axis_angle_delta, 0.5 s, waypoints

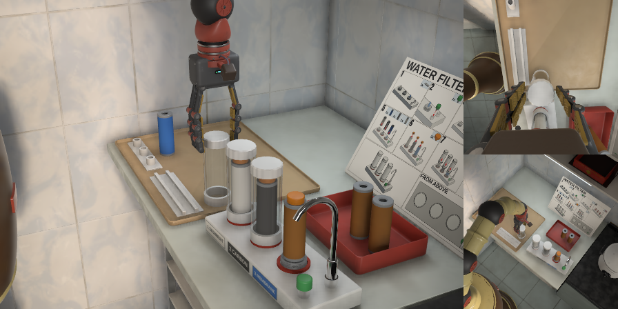R 592 209 954, 0 0 -100, 99 16 0, 68. Base. Camera 329 -956 1471, 22 88 -42, 97 -25 -1

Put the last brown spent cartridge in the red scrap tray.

position: 0.5 -2.2 6.0; rotation: 0.88 0.13 0.45 0.2
base: 0.0 0.0 0.0
